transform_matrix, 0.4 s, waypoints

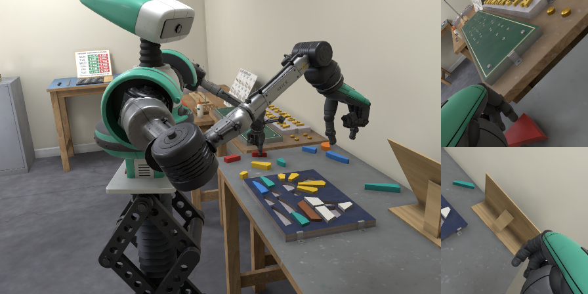R 477 -261 1219, 1 0 -100, 87 49 1, 27, tips 15 18 125, 15 76 126, 7 44 74, -10 40 66, -21 39 60. L 342 667 867, 0 3 -100, 6 -100 -3, 21, tips 15 -22 124, 15 -72 126, 6 -43 74, -10 -40 66, -22 -39 60. Base. Camera 233 -1201 1522, -4 95 -32, 100 2 -5
right matrix: -0.495 0.869 0.009 0.477 0.869 0.495 -0.001 -0.261 -0.005 0.007 -1.000 1.219; gripper: 0.027; thumb: 0.015 0.018 0.125; index: 0.015 0.076 0.126; middle: 0.007 0.044 0.074; ring: -0.010 0.040 0.066; little: -0.021 0.039 0.060
left matrix: 0.998 0.060 -0.002 0.342 0.060 -0.998 0.030 0.667 0.000 -0.030 -1.000 0.867; gripper: 0.021; thumb: 0.015 -0.022 0.124; index: 0.015 -0.072 0.126; middle: 0.006 -0.043 0.074; ring: -0.010 -0.040 0.066; little: -0.022 -0.039 0.060
base: 0.000 0.000 0.000

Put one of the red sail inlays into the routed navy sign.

right matrix: -0.495 0.869 0.009 0.476 0.869 0.495 0.000 -0.262 -0.005 0.008 -1.000 1.219; little: -0.021 0.040 0.060
left matrix: 0.998 0.060 0.000 0.341 0.060 -0.998 0.031 0.667 0.001 -0.031 -1.000 0.867; gripper: 0.013; thumb: 0.015 -0.027 0.124; index: 0.015 -0.062 0.124; middle: 0.006 -0.044 0.074; little: -0.021 -0.039 0.059
base: 0.000 0.000 -0.001
